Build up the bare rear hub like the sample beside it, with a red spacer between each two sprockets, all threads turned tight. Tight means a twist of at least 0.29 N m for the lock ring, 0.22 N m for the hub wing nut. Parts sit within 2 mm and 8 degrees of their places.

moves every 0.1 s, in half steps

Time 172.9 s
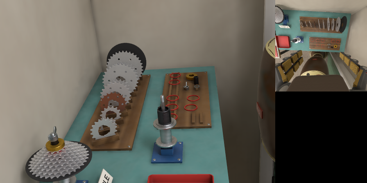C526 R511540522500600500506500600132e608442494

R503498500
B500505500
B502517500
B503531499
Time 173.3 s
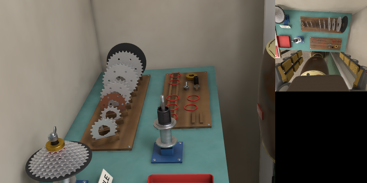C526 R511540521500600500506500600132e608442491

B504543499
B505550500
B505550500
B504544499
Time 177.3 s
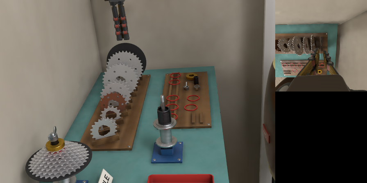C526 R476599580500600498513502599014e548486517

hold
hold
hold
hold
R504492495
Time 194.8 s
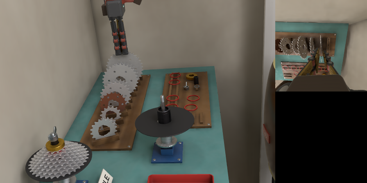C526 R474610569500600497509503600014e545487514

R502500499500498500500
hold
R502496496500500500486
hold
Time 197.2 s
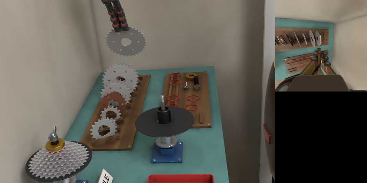C526 R478580536509590543512457589001e557462478

R519506396528502494500
R519506396527504492500
R521508397525504494500
R519510398526504495500
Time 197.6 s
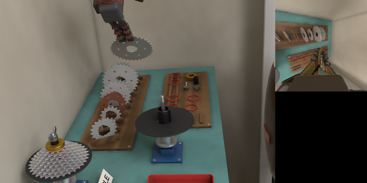C526 R482582514514579560512438578001e555463464

R520510400528504494500
R520512403528504494500
R520514403526504495500
R520514403525504494500
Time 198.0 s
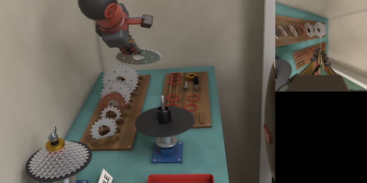C526 R486585491518563575511423562001e549469450

R521514404527504492500
R521514407528504494500
R521516407528504494500
R522516409526504495500
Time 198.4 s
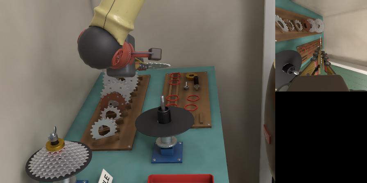C526 R490589470522545586509411544001e542480434

R521516412526504495500
R521516412527504492500
R521520412527504492500
R519532416528504494500
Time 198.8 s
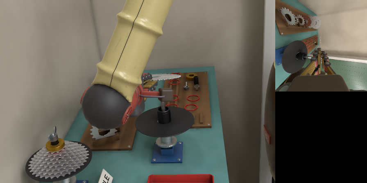C526 R494593449526526593506403525001e536494417

R519544426526504495500
R514558455519502496500
R508564481510502497500
R506556498
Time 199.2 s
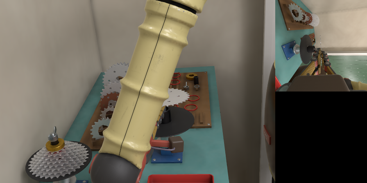C526 R497605437528511596504401510001e531513406

R505542504
R504520505499500498500
R502504503
hold
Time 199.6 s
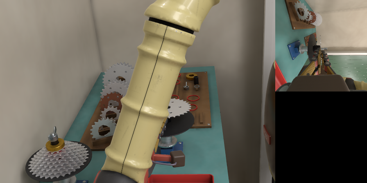C526 R497611437528511595504401510001e529518405

hold
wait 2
R502496503
R504496505
hold
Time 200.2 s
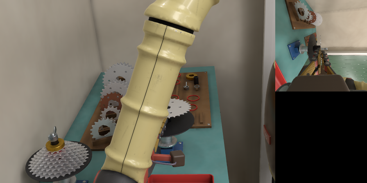C526 R497611438528511595503401510001e529518405

R502496503503500500500
hold
hold
hold
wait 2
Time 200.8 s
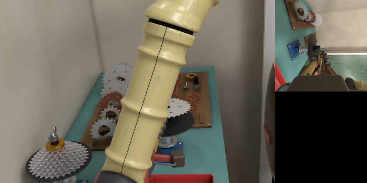C526 R497611438528510595504401510001e529519405

hold
R502498503500502500500
hold
R502500503500500500500
R501502502
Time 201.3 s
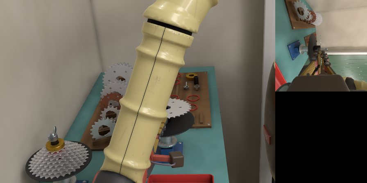C526 R497612438529511595504401510001e529519405

R501504502
R500504500
R503506500
R503506500
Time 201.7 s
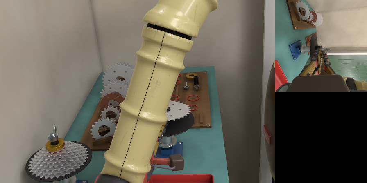C526 R497614438529511595504401510001e528520405

R503508500
R501508502
R502508503
R504506502
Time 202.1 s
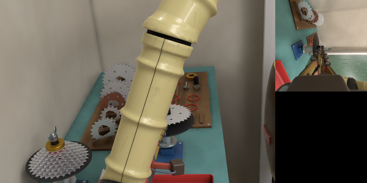C526 R497616438529510595504401510001e528523405

R503506500
R501508502502500499500
R501506502
hold
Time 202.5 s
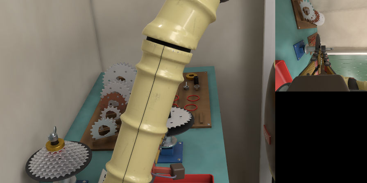C526 R497619438529510595503400509001e527525404

hold
hold
R504496502500500500509
hold
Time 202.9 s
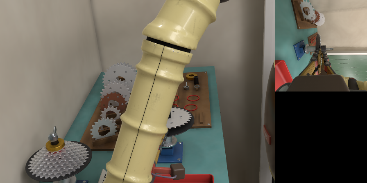C526 R497619438529510595503401510001e527525404

R499496496
R496494485
R493490470500502503500
R490484460496504505500
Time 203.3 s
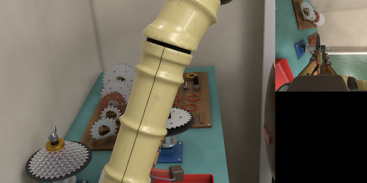C526 R496618435529510595504401510005e528526403

R490466470493508510500
R496438488488514517500
R502416506482518523500
R506410521481520524500
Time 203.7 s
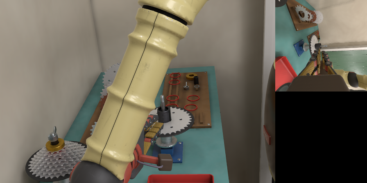C526 R494607431536522591517403517005e530513406

R513424538481520524500
R521446559481522524500
R529470573481522524500
R530490580481520524500
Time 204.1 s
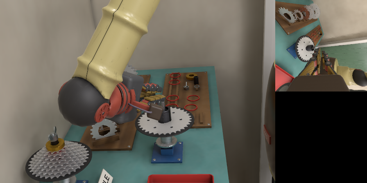C526 R497595440542540581535410526005e536492421

R533504580482520523500
R533510580482520523500
R533512580481520524500
R533510580482520526500
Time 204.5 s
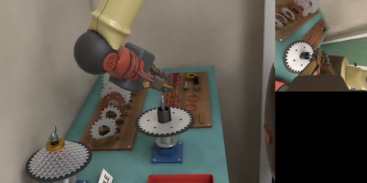C526 R505597460545560566557424531005e543479437

R534510582482520526500
R534512579481520524500
R534512579481520524540
R533512580481520524540
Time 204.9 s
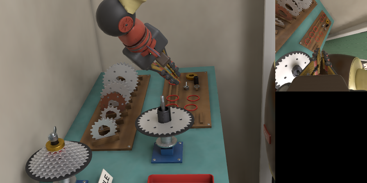C526 R512601477541577550575441530005e553470452

R534512582481520524540
R535512581482520526540
R536516578482518526540
R533522575484518525540
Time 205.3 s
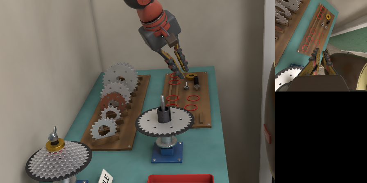C526 R519604495531590531588460525014e565463465

R530534570484520525535
R527550560482520523500
R522562546482518523500
R514572529482518526500
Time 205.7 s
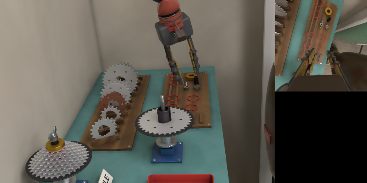C526 R524615509518597514597480515048e570464476

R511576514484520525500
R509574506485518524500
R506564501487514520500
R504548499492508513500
